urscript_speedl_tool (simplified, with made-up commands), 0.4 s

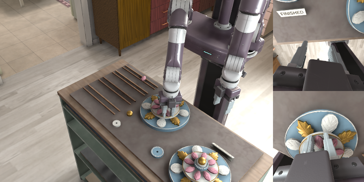R 143 894 868, 0 100 1, -99 0 -14, 27. L 358 800 818, 0 100 0, -45 0 89, 54. Base. Camera 1834, 0 66 75, 100 0 0

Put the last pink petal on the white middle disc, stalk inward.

right: speedl(in_tool([-0.050, 0.011, -0.113, 0.00, 0.00, 0.17]), a=5)
right: rq_move(151)
left: speedl(in_tool([-0.001, 0.001, 0.000, 0.00, 0.00, 0.00]), a=5)
left: rq_move(108)
set_base([0.000, 0.000, 0.000])
